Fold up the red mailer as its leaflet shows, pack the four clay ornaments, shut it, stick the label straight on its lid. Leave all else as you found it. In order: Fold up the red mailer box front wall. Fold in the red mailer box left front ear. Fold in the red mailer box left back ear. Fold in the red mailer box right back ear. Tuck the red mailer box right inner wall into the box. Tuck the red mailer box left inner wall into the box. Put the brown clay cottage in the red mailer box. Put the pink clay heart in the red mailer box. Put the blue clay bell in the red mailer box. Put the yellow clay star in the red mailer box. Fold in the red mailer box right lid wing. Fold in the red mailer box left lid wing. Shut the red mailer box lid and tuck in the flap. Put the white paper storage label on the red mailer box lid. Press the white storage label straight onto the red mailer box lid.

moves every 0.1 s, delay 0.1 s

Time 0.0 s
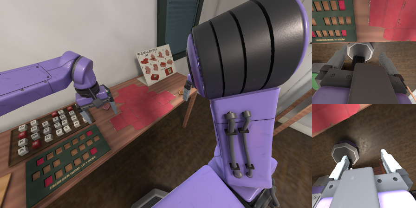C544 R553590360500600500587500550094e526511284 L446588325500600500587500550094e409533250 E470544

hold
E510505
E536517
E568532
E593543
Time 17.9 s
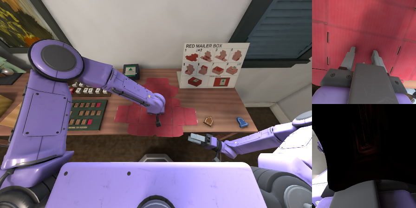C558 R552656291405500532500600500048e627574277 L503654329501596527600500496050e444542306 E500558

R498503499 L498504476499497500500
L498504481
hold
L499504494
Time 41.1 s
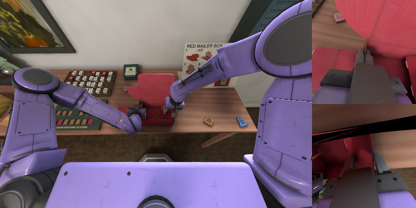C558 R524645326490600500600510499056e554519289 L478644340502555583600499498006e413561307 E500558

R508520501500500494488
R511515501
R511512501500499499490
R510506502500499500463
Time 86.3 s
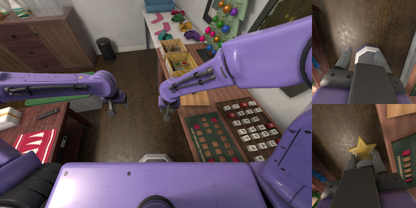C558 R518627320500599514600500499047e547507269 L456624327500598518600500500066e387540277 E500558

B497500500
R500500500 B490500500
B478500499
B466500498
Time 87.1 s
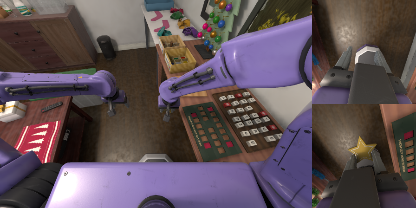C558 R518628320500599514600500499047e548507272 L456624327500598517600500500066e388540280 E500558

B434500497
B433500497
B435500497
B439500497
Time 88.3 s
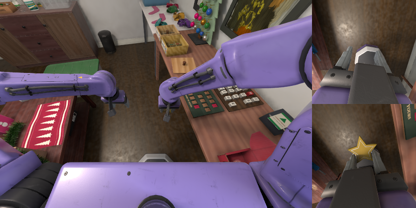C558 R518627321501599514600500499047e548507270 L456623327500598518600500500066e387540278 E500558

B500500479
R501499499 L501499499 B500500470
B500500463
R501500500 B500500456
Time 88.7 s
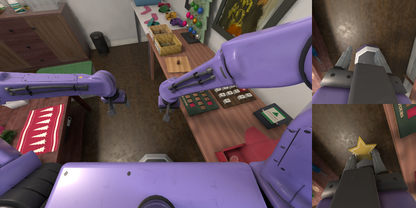C558 R518627321501599514600500499047e547507270 L456624327500598518600500500066e387540276 E500558

L501500501 B500500450
R501500500 B500500443
B500500437
L501500500 B500500432
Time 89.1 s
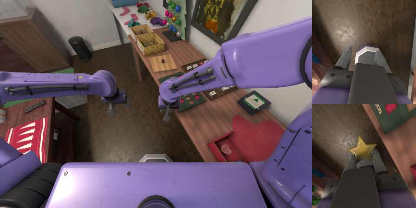C558 R519627320501599514600500499047e547507270 L456624327500598518600500500066e387540275 E500558

B500500428
B500500424
B500500421
B500500418
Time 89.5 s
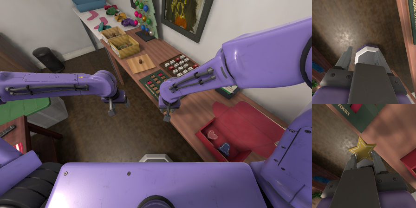C558 R519628320500599514600500499047e546507271 L456624327500598517600500500066e386540274 E500558

B500500416
B500500415
L501500500 B500500416
B500500416
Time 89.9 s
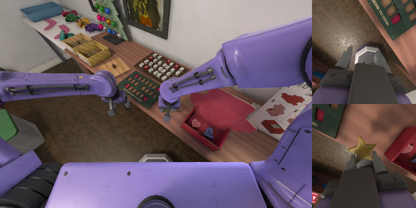C558 R519628320500599514600500499047e546507271 L456624327500598517600500500066e386540274 E500558

B500500417
B500500419
B500500422
B499500425
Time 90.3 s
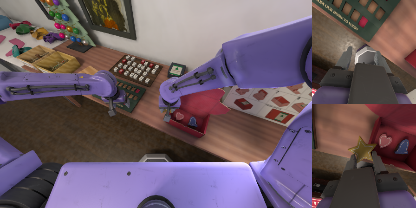C558 R519628320500599514600500499047e546507271 L456624327500598517600500500066e386540275 E500558

B499500430
B500500435
L499499499 B501500440
B500500446
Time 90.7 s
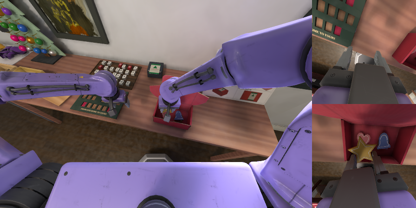C558 R519627321500599514600500499047e547507271 L456624327500598518600500500066e387540276 E500558

B500500453
B500500460
B500500467
B500500474
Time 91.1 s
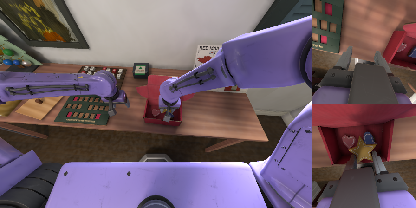C558 R519627321500599514600500499047e547507270 L456624327500598518600500500066e387540277 E500558

L499500500 B500500482
R499500500 B500500490
L499500499
hold
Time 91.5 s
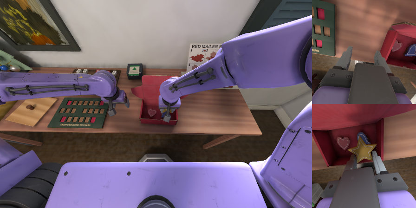C558 R518628320500599514600500499047e548507269 L456624327500598518600500500066e388540278 E500558

hold
L500500500
hold
hold
R477504507500489500500e497508515 L499494500492492492500
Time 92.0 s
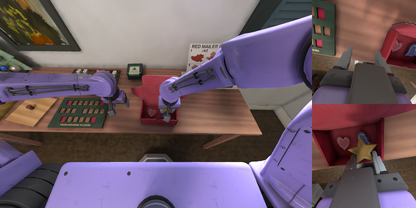C558 R518628320500599514600500499047e548507269 L456624327500598518600500500066e388540278 E500558

R456510514500479500500e493518529 L499487500483483484500
R447521517500474500500 L498482502477477478500
R453528515500478501500 L498481503475476477500
R470524509500485501500e494524529 L499485502482482482500
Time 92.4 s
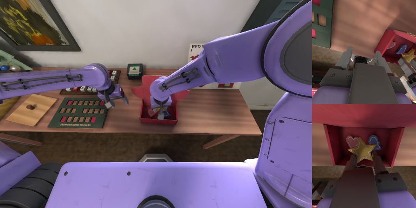C558 R507632324498599513598499519047e546512276 L455620327515599502597485518066e385542276 E500558

R485514504e509517525
Re522512524 L502496499496496496500
Re529511523
Re532513524
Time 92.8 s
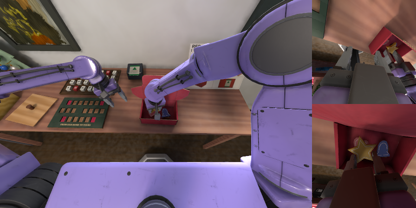C558 R501636326496599513596500528047e546518285 L455617327527596492592477532066e383545274 E500558

R499506501e528517524 L499498501497497498495
R499522501e511521522 L499491501490490491500
R500536500e497526521 L499484502482482483495
R500539500e489523517 L499479504476477478500
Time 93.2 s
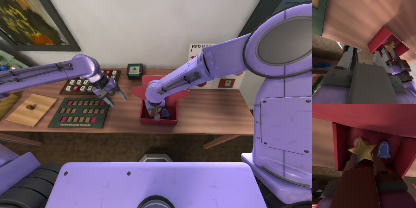C558 R501640326496599513596500528047e554523293 L455615327532594488589475539056e382545274 E500558

R500531500e488518511 L499477506474475475495
R499521500e490511506 L502476509473474475500
R500513499e493507503 L508477512473473474495
R500507499 L515479519473473475500
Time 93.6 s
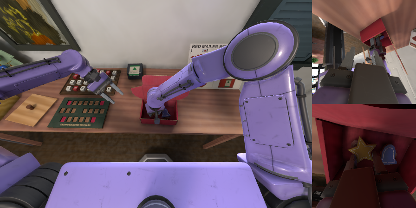C558 R501650326496599513596500528047e552530297 L456608329560576476566470569046e380550272 E500558

R501503499500500500510 L520482525473473475495
L524484531473474475500
R501500500 L527485534474473474500
R500499500 L527485535474473474500
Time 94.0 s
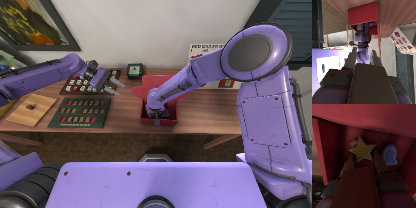C558 R501651326496599513596500528057e550530297 L462602337584549479534481592041e380553275 E500558

R500494500 L525487532476475477500
R500477500 L516491523483483484500
R500460500
R500447500e527476486 L504498504497496496500
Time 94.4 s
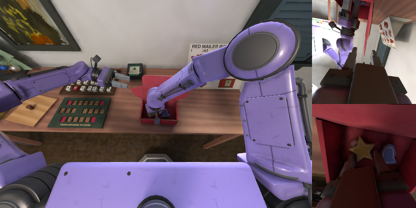C558 R501647326496599513596500528057e552529297 L469599346597524492508500600041e382557279 E500558

R507447499499501501500e535477486
R529460497495506504500e552484489
R552475495491510507500e570492490 L500500500
R569486493488513509500e584500488
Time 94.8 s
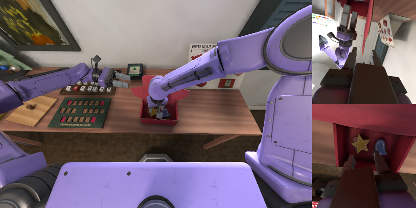C558 R506632326494599511597503525057e562522293 L470599347597522494506501600041e382558279 E500558

R577491492487514510500e589508482
R578492491486515510500e590514475
R575493491485516510500e586521469
R569494491484518512500
